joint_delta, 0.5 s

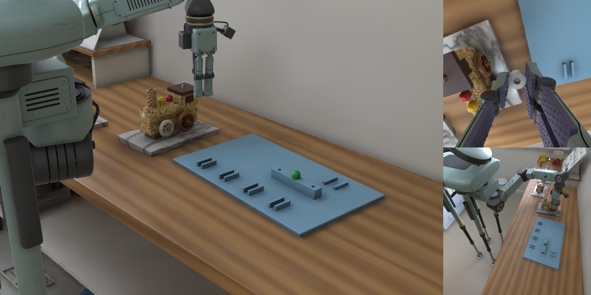R joints -74 107 71 98 70 105 -14, 669 179 154, 0 -1 -100, -26 -97 1, 20. Torso joints 619. Base. Camera -169 -967 632, 56 72 -41, 79 -62 1

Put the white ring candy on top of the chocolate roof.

R474521529388516508640497
